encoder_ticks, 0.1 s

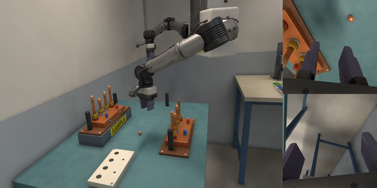R joints 5 102 -12 138 -87 76 -135, 308 -399 323, 0 0 -100, 0 -100 0, 94. L joints 92 54 -117 100 86 -65 -103, 506 327 173, 0 0 -100, 50 -86 -1, 34. Torso joints 499. Base. Camera 675 1197 519, -16 -94 -30, -98 19 -8
2104,3212,1907,3614,1058,2915,517,94,3090,2657,714,3187,3028,1313,880,34,499,0,0,2048

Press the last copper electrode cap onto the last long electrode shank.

2107,3213,1904,3615,1058,2913,516,94,3025,2570,726,3093,3022,1353,887,34,499,0,0,2048
